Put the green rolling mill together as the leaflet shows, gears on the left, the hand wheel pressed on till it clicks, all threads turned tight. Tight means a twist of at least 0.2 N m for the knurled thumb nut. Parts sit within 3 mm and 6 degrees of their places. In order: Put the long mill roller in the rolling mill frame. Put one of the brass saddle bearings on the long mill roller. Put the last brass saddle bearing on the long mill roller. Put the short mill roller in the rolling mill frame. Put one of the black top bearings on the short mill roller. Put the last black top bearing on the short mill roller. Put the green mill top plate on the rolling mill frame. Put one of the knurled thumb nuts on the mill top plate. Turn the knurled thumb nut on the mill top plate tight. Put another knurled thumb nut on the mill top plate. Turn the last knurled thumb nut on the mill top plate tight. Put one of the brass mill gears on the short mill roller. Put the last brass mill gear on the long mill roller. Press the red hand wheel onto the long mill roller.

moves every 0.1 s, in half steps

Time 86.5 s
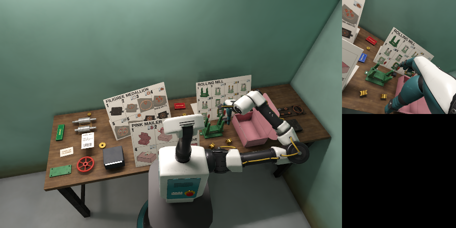C551 R586745447500600500494500600096t515488623i521606624m504606625r487607622l472604602e645719373

R494496502
R494490502e502504503
R496480501e501486497
R496464501e498458489
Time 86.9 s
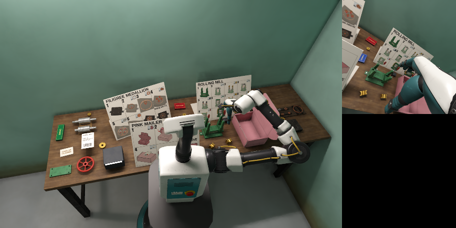C551 R587744447500600500494500600096t515488623i521606624m504606625r487607622l472604602e645718373

R493450500e495432482
R493438500502500499500e492410477
R494434502e489406476
R495442503e493426486
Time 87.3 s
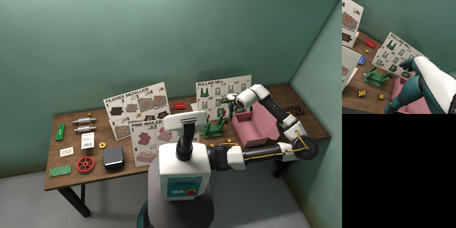C551 R586732447500600501494499600096t515488623i521606624m504606625r487607622l472604602e643700368

R495448503e497442492
R495456503e502458499
R495454503e501454497
R495454503e502454499
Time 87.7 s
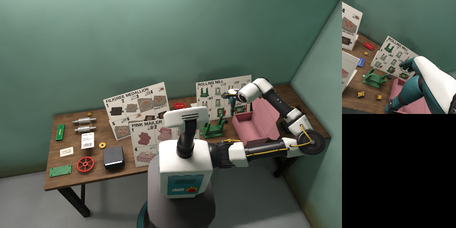C551 R586724447500600501494499600096t515488623i521606624m504606625r487607622l472604602e642687366

R495452503e500452500
R495454503e503456501
R495454503e503456501
R495454503e504458502
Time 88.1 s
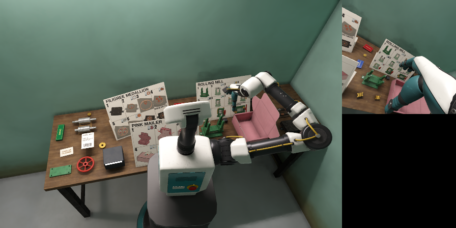C551 R586715447500600501494499600096t515488623i521606624m504606625r487607622l472604602e641676365

R495460503e507470507
R495472503498500501500e512486511
hold
R497496502
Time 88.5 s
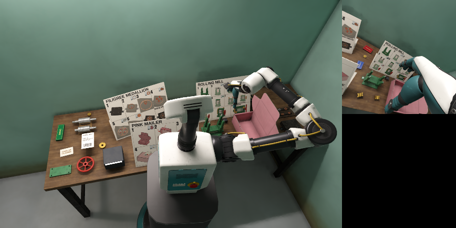C551 R586711447499600500494500600096t515488623i521606624m504606625r487607622l472604602e641670366

hold
hold
hold
hold
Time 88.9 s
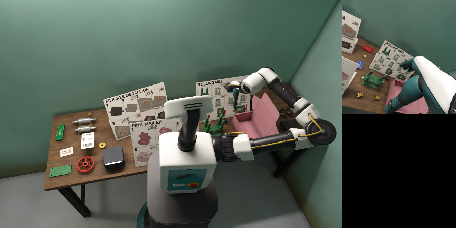C551 R586711447499600500494500600096t515488623i521606624m504606625r487607622l472604602e642670366

hold
Ri501500500r500487501l500497502
Ri502500500m501500500r500460494l502476507
Rm502500500r502439468l506444494
Ri502500500m502500500r503448451l507439465
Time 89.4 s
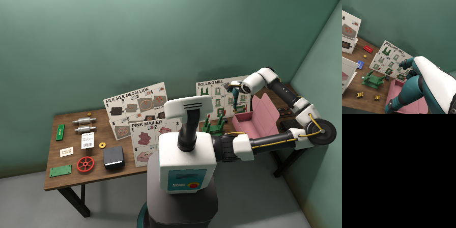C551 R586711447499600500494500600096t515488623i523605624m505606625r487566614l474577609e642670366

Rr502475452l505461454
Rr501495473l502489464
Rl500500488
Rt500502501i500497501m500498500l500501494
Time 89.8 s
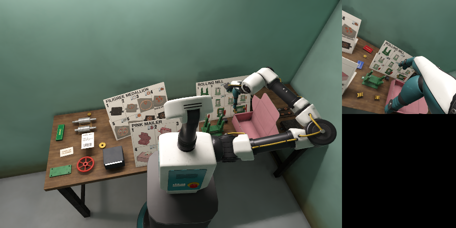C551 R586711447499600500494500600096t515488623i524605624m506606625r490540567l479538563e642670365

R512510511496508498500t500512501i500485501m500488500
R535530523490516500500
R557548531484526501500t500514501i500489500m500488500
R573562537481532501500t500512500i500490500m500488500
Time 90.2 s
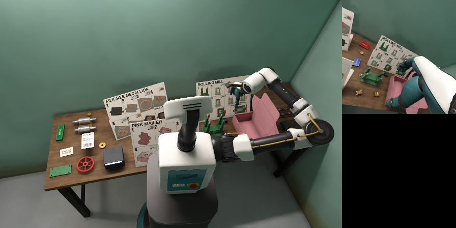C551 R592716450499600494503506600077t515500624i524590626m506594625r490540566l478539560e644676369

R582568539481534501500t500511500i500496500m500488500
R586570538481536501500t500505500i500496500m500495500
R587570535479536502500t500501500i500501500e507558522
R589570532481536501500t500512499i499493499m500495499r500500498l501500499e500490510
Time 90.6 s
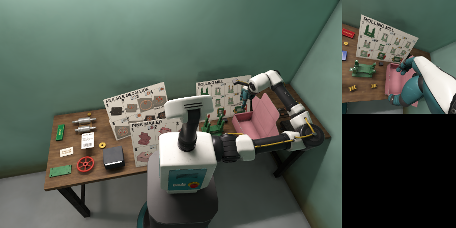C551 R609730457494598482525519595061t515509625i524585626m506585625r490540566l478539559e646692376

R588572530481536501500t500501500i500499500m500499500r500500499l501500500
R590572529484536501500t501515499i499492500m500491499r500500498l500500499
R590570529484536501500t500496500i500501500m500501500r500500501l500500501
R590570529487536502500t500496500
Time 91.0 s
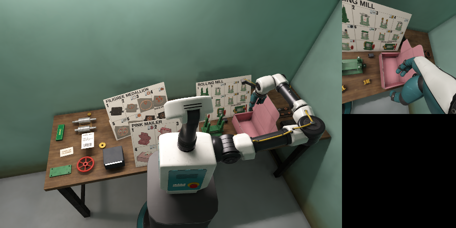C551 R626745462487595472546531583045t516519624i523579626m506579625r490540565l479539559e644681379

R582564524488532501500
R569554516491526501500
R544534509494518502500
hold
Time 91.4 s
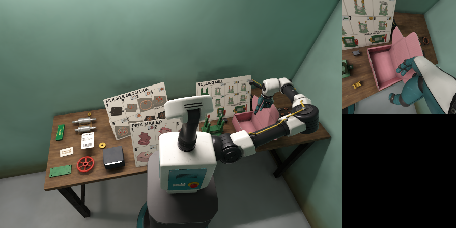C551 R640756465480593468560537571056t515512624i523582625m506583625r490540566l479539560e640676388

R502498499
hold
hold
hold
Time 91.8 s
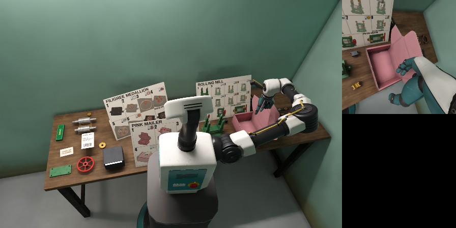C551 R641756465480593468561537570056t515512624i523582625m506583625r490540566l479539560e640676388

hold
R496496498
hold
hold
R496494498
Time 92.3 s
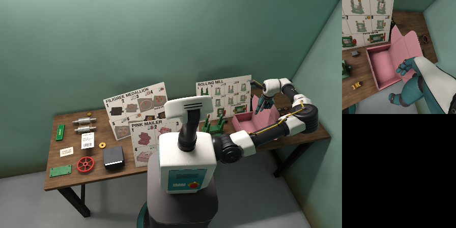C551 R640756465480593468561537570056t515512624i523582625m506583625r490540566l479539560e640676388

hold
R497496499
R501496497502500499500
R508496494506500498500
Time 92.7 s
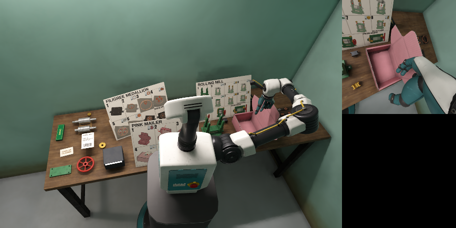C551 R641756465480593469561537570056t515512624i523582625m506583625r490540566l479539560e640676387

R517494486511502498500
R520494484512504499500
R519494492509504499500
R515496512502504496500
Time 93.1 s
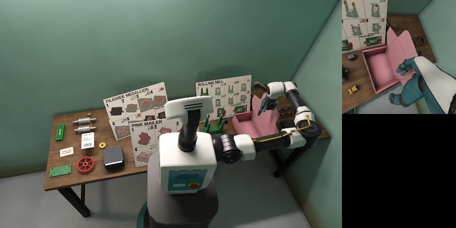C551 R645756464480595476562531572056t515512624i523582625m506583625r490540566l479539560e646691379

R513496527498504494500
R508494533497504495500
R502494525
R502496511
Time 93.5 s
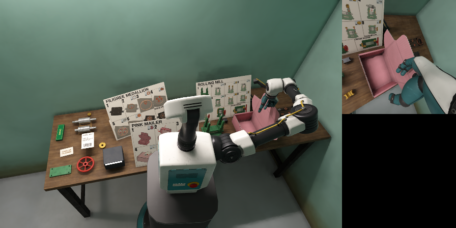C551 R647755469482595474565531570056t515512624i523582625m506583625r490540566l479539560e641677388

R502498499502500499500
hold
hold
hold
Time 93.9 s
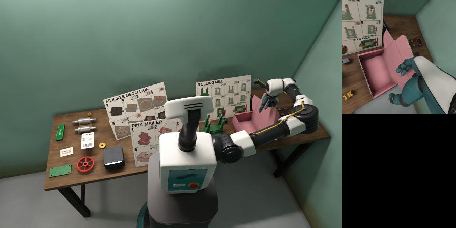C551 R647756469482595475565531570056t515512624i523582625m506583625r490540566l479539560e640677388

hold
hold
R497494499
hold
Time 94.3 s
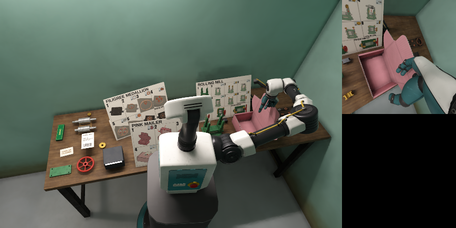C551 R647755469482595475565531570056t515512624i523582625m506583625r490540566l479539560e640677388

hold
hold
R497498485504506502500
R496502473509512506500
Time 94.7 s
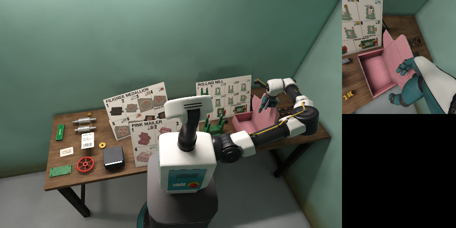C551 R647755468481595477566530569056t515512624i523582625m506583625r490540566l479539560e641678386

R493506478508518509500
R490510492501520509500
R488506503494520506500
R485504513492518506500
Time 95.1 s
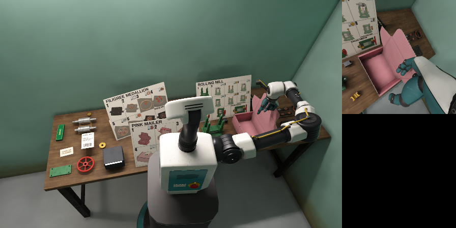C551 R645757466473594480573533560056t515512624i523582625m506583625r490540566l479539560e643683383

R487500513494512502500
hold
hold
hold
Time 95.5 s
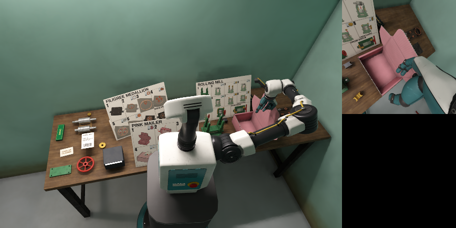C551 R644758468472594479575535556056t515512624i523582625m506583625r490540566l479539560e641677388

hold
hold
R497496488506508501500
R497498481511516502500
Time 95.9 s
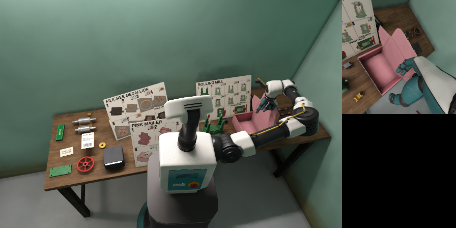C551 R645757467471594482576534555056t515512624i523582625m506583625r490540566l479539560e642679386

R493502486512526504500
R492504498508532502500
R490504510500532500500
R486502519496528498500
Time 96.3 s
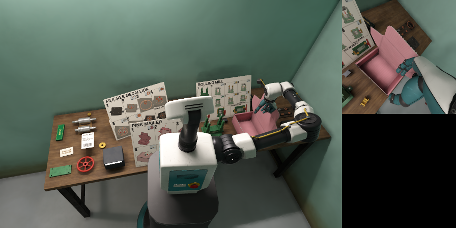C551 R643759467467594492585533540056t515512624i523582625m506583625r490540566l479539560e644683383

R488500518496518498500
R492498510
hold
R501496497
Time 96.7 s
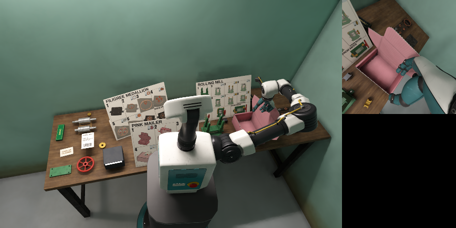C551 R642759469468594493588533535056t515512624i523582625m506583625r490540566l479539560e640676389

hold
R497496492
R499498481506502501500
R502502477506504501500
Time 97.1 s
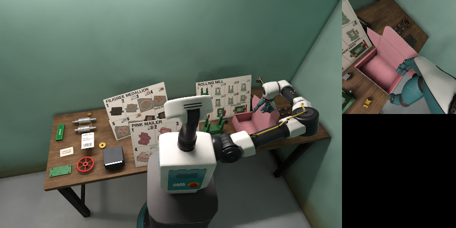C551 R643759467467594495588533535056t515512624i523582625m506583625r490540566l479539560e642679386

R499504491499506498500
R493502512492504496500
R489500519
R488498515497500499500
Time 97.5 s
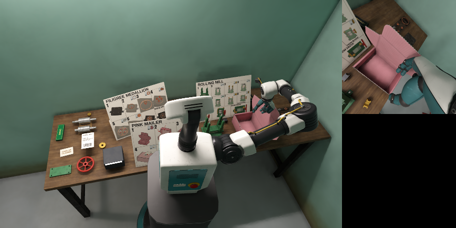C551 R642760468468595493589532532056t515512624i523582625m506583625r490540566l479539560e640675390

hold
R501496497
hold
hold
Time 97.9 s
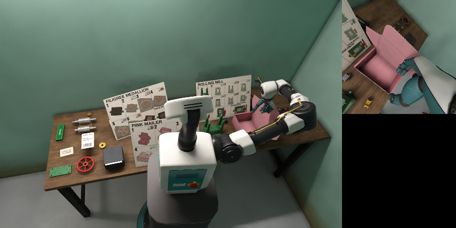C551 R642760469468594493589533532056t515512624i523582625m506583625r490540566l479539560e639675390

hold
R498496497
hold
hold
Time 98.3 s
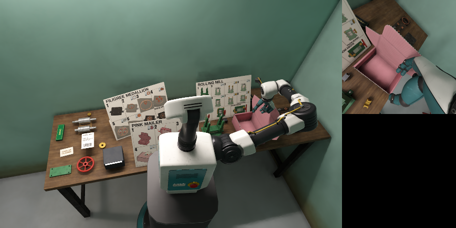C551 R642760468468595493589532532056t515512624i523582625m506583625r490540566l479539560e640676390

hold
R509500484505506497500
R518504473508512494500
R517506486506514494500
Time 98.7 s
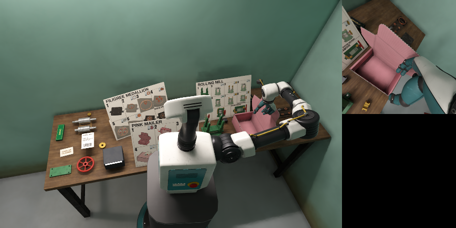C551 R645761466470595498591530528056t515512624i523582625m506583625r490540566l479539560e643681384

R508504509497514492500
R500502522492510491500
hold
hold
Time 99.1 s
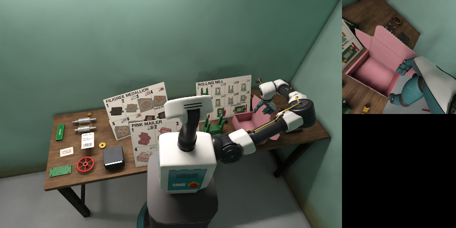C551 R645762469474596496594527522056t515512624i523582625m506583625r490540566l479539560e638674392

hold
hold
hold
hold
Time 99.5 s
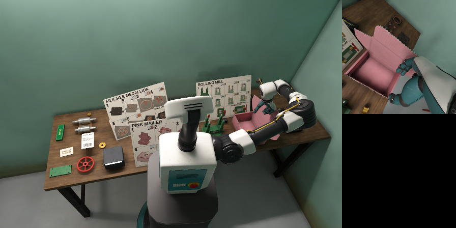C551 R646762468473596496594527522056t515512624i523582625m506583625r490540566l479539560e638674392

R494496502
hold
hold
hold
hold
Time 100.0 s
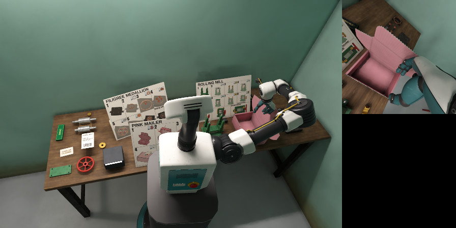C551 R645762469473596496594527522056t515512624i523582625m506583625r490540566l479539560e638674393

R502494484503502498500
R504492471509504496500
R504490466513506494500
R502492484507508493500
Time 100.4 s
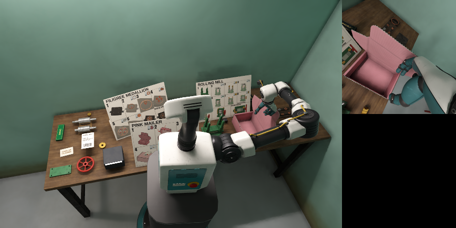C551 R647761465475597501595524521056t515512624i523582625m506583625r490540566l479539560e644684383

R494494506498510489500
R489496522492510488500
R485498525493506493500
hold
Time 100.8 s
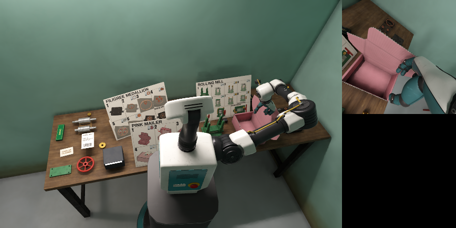C551 R646761467481598500597518515056t515512624i523582625m506583625r490540566l479539560e637672392

hold
hold
hold
hold
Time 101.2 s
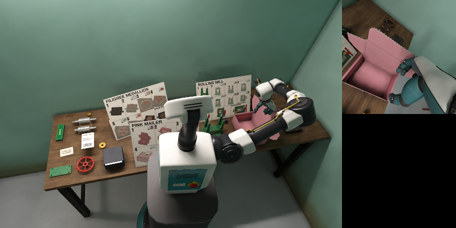C551 R646761467481598500597519515056t515512624i523582625m506583625r490540566l479539560e637672393

hold
R494494502
hold
hold
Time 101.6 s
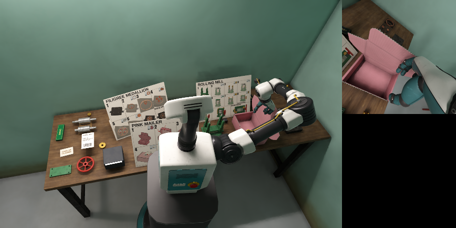C551 R646761468481598500597519515056t515512624i523582625m506583625r490540566l479539560e637671393

hold
R503496483504496499500
R505496475509490499500
R500498486507486496500
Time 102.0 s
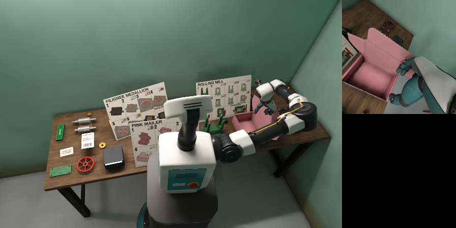C551 R646761466481598502597518518056t515512624i523582625m506583625r490540566l479539560e641678386

R494502506500484493500
R490500524490488490500
R485500532487492492500
R489498527
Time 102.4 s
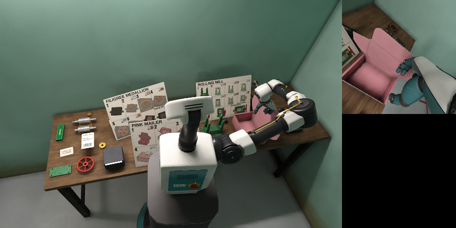C551 R646761468486599497596514526056t515512624i523582625m506583625r490540566l479539560e636670394

hold
hold
R501496494
hold
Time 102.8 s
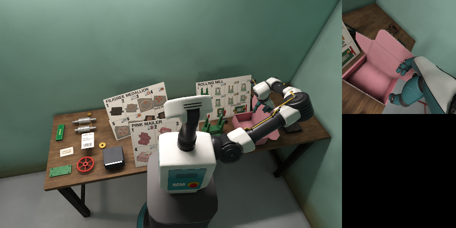C551 R645762470487599496596514526056t515512624i523582625m506583625r490540566l479539560e634669397

hold
R498492487503498501500
R504490473507494503500
R507490464511492505500
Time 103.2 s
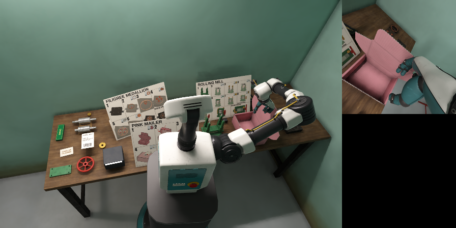C551 R646761468486599497595514528056t515512624i523582625m506583625r490540566l479539560e638673391

R503492476505492504500
R494496502497496499500
R487496523488500496500
R479496536488500496500
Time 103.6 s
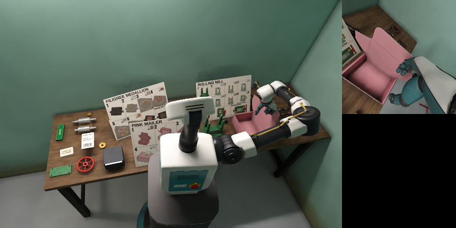C551 R646760466485599497594515531056t515512624i523582625m506583625r490540566l479539560e639674389

R483496528
hold
hold
hold
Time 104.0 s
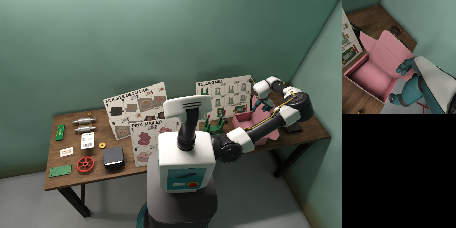C551 R644760470486599494594515530056t515512624i523582625m506583625r490540566l479539560e635669396

hold
hold
R502498482502498503500
R509500470506498508500
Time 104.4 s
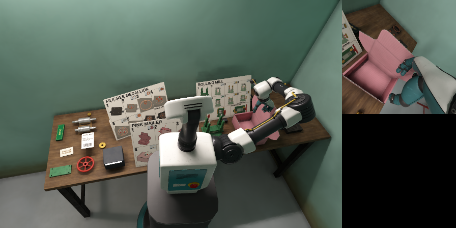C551 R645760469486599494594516531056t515512624i523582625m506583625r490540566l479539560e636670394

R506506484498500508500
R499506513488504503500
R492502527486504497500
R487498523
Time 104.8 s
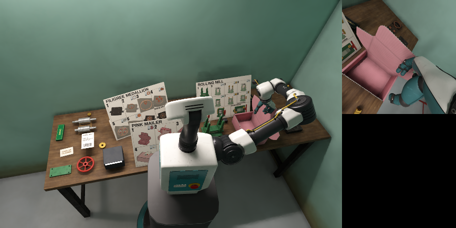C551 R646762468482598490594520529056t515512624i523582625m506583625r490540566l479539560e634669397

hold
hold
hold
hold
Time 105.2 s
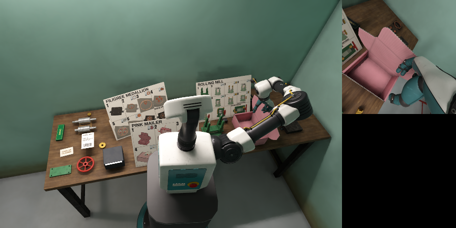C551 R645762470482598490594520528056t515512624i523582625m506583625r490540566l479539560e634669398

hold
R496498498
hold
hold
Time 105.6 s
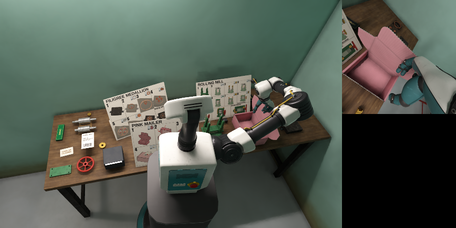C551 R645762469482598490594520528056t515512624i523582625m506583625r490540566l479539560e634669398

R501496497
hold
R499496498
R498496494
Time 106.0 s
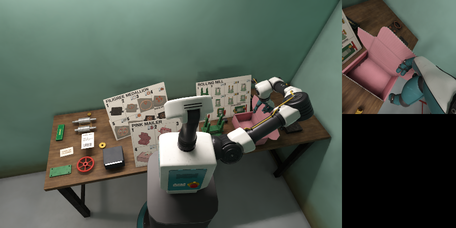C551 R645762469482598490594520528056t515512624i523582625m506583625r490540566l479539560e634669398

R502494482506498501500
R508494466509496503500
R507494464513496505500
R502496482507498503500
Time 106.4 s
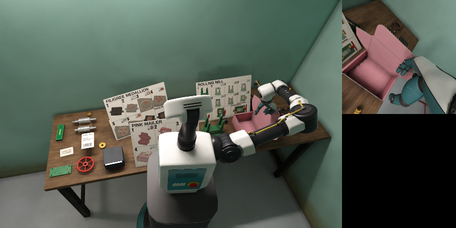C551 R647761465481598494593520531056t515512624i523582625m506583625r490540566l479539560e642680385

R492500510496500498500
R487500531487502495500
R481500540488504496500
hold
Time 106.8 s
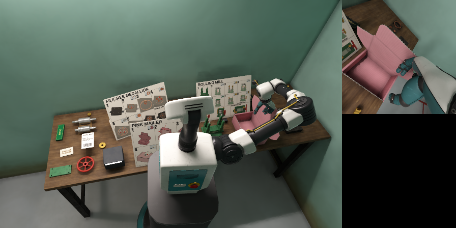C551 R645762468482598490594520529056t515512624i523582625m506583625r490540566l479539560e635670396

hold
hold
R501496494
hold
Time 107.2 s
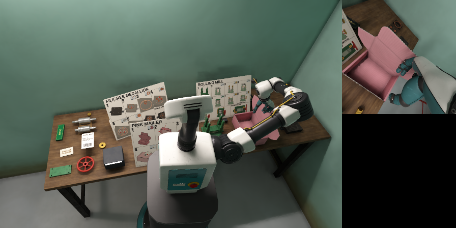C551 R645762469482598490594521528056t515512624i523582625m506583625r490540566l479539560e634670398

R496496498
R501492487504498499500
R507488471510496500500
R508486466514494503500
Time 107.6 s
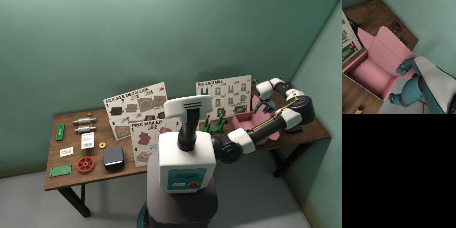C551 R646761467482598492593520530056t515512624i523582625m506583625r490540566l479539560e638673392

R502488484507496500500
R494490516498498497500
R486490533493500493500
hold
